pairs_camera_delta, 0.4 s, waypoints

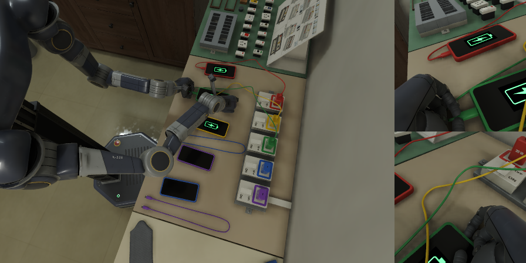R 122 -141 1035, -16 -5 99, 98 -9 15, 8, tips 19 38 101, 16 78 108, 6 45 63, -10 43 56, -22 42 51. L -23 -182 1065, 44 43 79, -27 90 -35, 0, tips 17 -42 103, 19 -54 105, 7 -45 62, -10 -43 56, -22 -42 51. Base. Camera 920, -4 -36 -93

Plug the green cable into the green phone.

R: position x=-16 y=-3 z=+14 rotation rx=-0.2 ry=-1.8 rz=-1.3 grip=+7 thumb thumb_x=-2 thumb_y=-13 thumb_z=+5 index index_x=+2 index_y=-11 index_z=-1 middle middle_x=+0 middle_y=-1 middle_z=+2 ring ring_x=+0 ring_y=+0 ring_z=+2 little little_x=+1 little_y=-1 little_z=+2 | L: position x=+9 y=+6 z=+1 rotation rx=+0.1 ry=+0.1 rz=+1.2 thumb thumb_x=+5 thumb_y=-20 thumb_z=-14 index index_x=+4 index_y=+19 index_z=-11 middle middle_x=+0 middle_y=+0 middle_z=+1 ring ring_x=+0 ring_y=+0 ring_z=+0 little little_x=+1 little_y=+1 little_z=+1 | base forward=+0 left=+0 turn_left=+0.0
